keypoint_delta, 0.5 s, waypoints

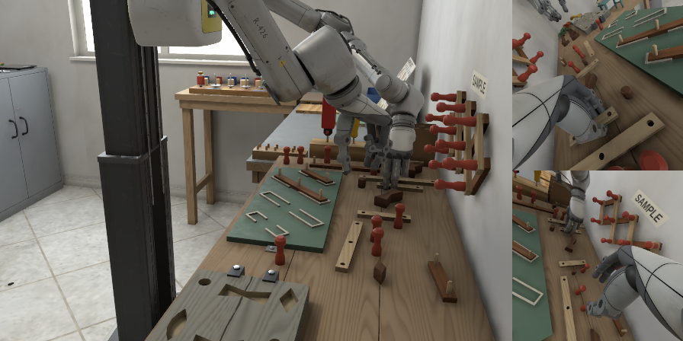R 194 272 827, 0 100 0, 87 0 50, 46, tips 14 20 134, 26 82 136, 7 82 135, -11 44 71. L 356 429 1143, 0 100 0, 30 0 95, 18, tips 16 -32 134, 26 -66 136, 6 -66 135, -11 -43 69. Camera 1275, 0 33 95, 100 0 0

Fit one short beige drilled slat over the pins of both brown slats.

R500500500505500503497500498t500500500i500500500m500500500r500500500 L498480502496500488505500516t501489497i498507497m500506498r500499494
